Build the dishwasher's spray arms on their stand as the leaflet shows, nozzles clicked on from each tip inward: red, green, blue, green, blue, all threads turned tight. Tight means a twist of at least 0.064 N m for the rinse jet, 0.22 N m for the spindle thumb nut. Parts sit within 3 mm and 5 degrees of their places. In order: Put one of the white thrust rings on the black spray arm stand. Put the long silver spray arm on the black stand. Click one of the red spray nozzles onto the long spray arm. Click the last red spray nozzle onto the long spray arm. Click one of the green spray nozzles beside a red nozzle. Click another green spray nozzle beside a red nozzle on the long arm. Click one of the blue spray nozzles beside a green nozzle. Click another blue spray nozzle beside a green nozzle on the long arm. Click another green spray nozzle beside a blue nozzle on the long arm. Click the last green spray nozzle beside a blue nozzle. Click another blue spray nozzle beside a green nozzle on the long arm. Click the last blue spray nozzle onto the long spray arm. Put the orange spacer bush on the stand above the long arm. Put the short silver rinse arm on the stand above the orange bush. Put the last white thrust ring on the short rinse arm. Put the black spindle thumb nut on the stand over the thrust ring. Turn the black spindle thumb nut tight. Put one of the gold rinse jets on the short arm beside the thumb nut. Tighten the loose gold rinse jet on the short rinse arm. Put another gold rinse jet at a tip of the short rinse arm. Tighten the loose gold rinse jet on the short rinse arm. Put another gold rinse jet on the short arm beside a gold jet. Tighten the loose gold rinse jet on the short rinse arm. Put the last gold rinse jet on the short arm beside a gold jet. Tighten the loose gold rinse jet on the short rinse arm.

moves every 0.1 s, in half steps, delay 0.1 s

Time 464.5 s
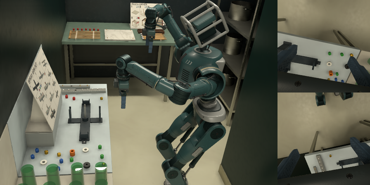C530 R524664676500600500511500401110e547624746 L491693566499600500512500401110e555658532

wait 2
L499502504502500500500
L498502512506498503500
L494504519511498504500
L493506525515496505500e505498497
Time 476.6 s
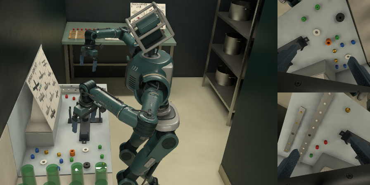C530 R428707685489598487576500435110e482667747 L448707530486598509443500418110e518668486

hold
hold
hold
R490502500500502500460 L499514506500502500460
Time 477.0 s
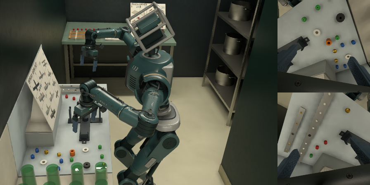C530 R428707685489598487576500435110e482667747 L448707530485598509443499418110e518668486

R477508502500506498460 L499532514502506500460
R463534503505520497460 L498570522504516503460
R453562503507536493460 L499604528505526507460
R446580504508550489461 L498622530507532507460
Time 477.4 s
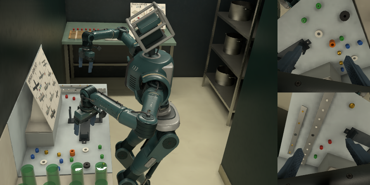C530 R420714685490599491565500424082e477667744 L447721535485598513434500425082e518671485

R446586504508560489500 L499622528509532506463
R448590504508560489500 L497606524507526505500
R453590503506556489500e448512463 L498582520503516505500
R461580502504540493500e458512467 L498546512502508502500
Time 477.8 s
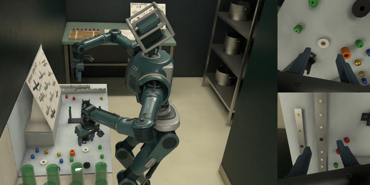C530 R409733686498600499527500404052e465670736 L447744540484597520421500439046e515676486

R473562501501522496500 L499516504
R488532500500510498500
R496510499
R500500500
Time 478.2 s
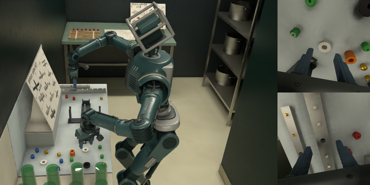C530 R405742686500600500517500401052e461672733 L447746540484597521420500439045e514676486

hold
hold
hold
R500528502 L498518502e487496502
R500554502 L495536505
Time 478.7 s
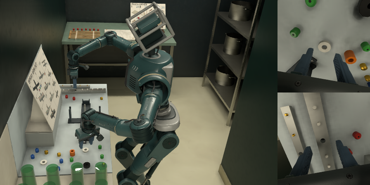C530 R405744686500600500517500401052e461673733 L446748540484597521420500439045e513676486

R500560502500502500500 L493538507
R500550502 L495532505
R500530500 L499520504
hold
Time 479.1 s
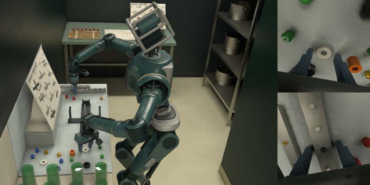C530 R405754687500600500516500401052e459677732 L445754542484597521420500439045e510677487

hold
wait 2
L500500500500500500460
L500500500500500500460
L500500500500500500460
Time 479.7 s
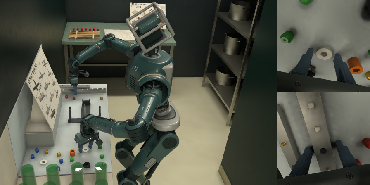C530 R405754687500600500516500401052e459677732 L445754542484597521420500439037e510677487

hold
hold
hold
L500494502
L498470508
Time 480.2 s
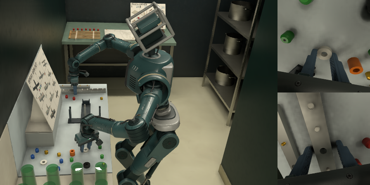C530 R405754687500600500516500401052e459677732 L445754542484597520420500439029e510677487

L497442518
L491426545
L486422573
L484428591e426470526
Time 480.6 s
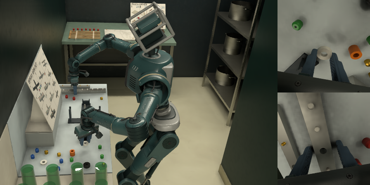C530 R405754687500600500516500401052e459677732 L444741549484597521421500439029e505674488

L485436599
L483442605
L483446607
L481450608e410464566
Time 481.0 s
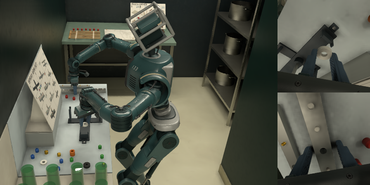C530 R405754687500600500516500401052e459676732 L440727571484597520420500439029e485667498

L480454610e414462575
L480458610e421466582
L482464604e430474586
L487476587e449478572
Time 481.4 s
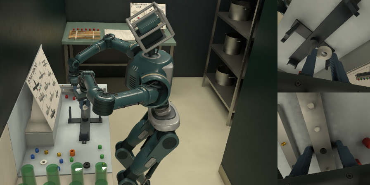C530 R405754687500600500516500401052e459677732 L436718595485597520420500439029e468660515

L490490563e465488554
L494498531e482498527
L498500510
hold
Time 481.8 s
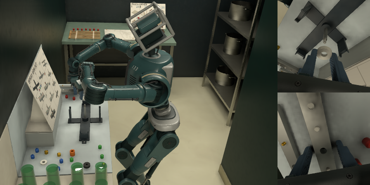C530 R405754687500600500516500401052e459676732 L434716606484597521421500439029e463658523

hold
L500516500500500502500
L500534500
L500540502
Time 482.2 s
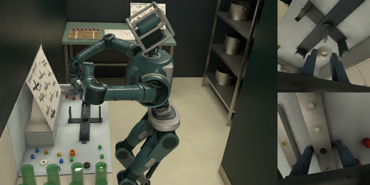C530 R405754687500600500516500401052e459676732 L434718606484596521420500439029e463660523

L500538500502500500500
L500532500
L500526500
L500524500
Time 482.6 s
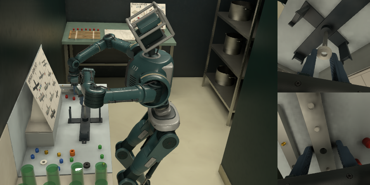C530 R405754687500600500516500401052e459676732 L434725607483596522420500439029e462664523

L500526500
L500534500
L500544500
L500550500
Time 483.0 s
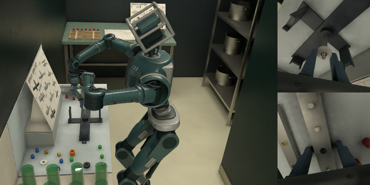C530 R405754687500600500516500401052e459676732 L434732607483596522420500439029e461668523

L498548500e495518507
L498548500
L500546500
L500536500
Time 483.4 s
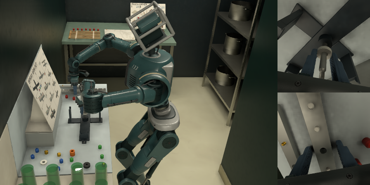C530 R405754687500600500516500401052e459676732 L434743607483596521421500439029e460673524

L500520500
L500508500
hold
hold
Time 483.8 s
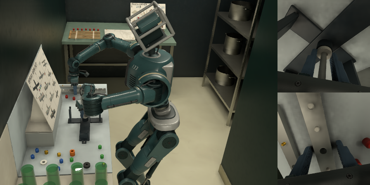C530 R405754687500600500516500401052e459676732 L434747607483596522420500439029e460674524

R500500500500500500460 L500504500500500500512
R500500500500500500460
R500500500500500500460
R500500500500500500460
R500500500498500500466
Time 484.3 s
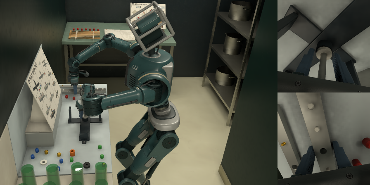C530 R405754687500600500516500401034e459676732 L434747607483596521420500439041e460675525

hold
R504486501500500500500 L500482500
R512464500 L500454500
R533440496 L498424500
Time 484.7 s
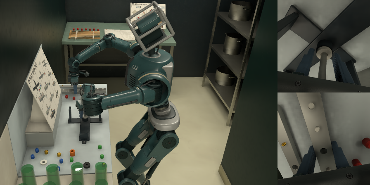C530 R406753687500600500516500401034e461675733 L434745607483596522420500439041e460672524

R567428491 L500402498
R587428481 L501408494
R596434468 L505434485e515460485
R595438453 L510466459498500500500
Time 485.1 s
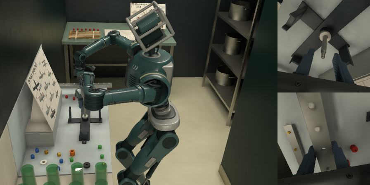C530 R421738684500600500516500401034e470671740 L434726606483596522420500439041e463663521

R591444440e504478501 L517492424496500497500
R580448424500494500500e477474481 L520508396495500495500
R569454410500486500500e451474460 L519518383491500492500
R552462400500468498500e430470439 L513524380489500492500
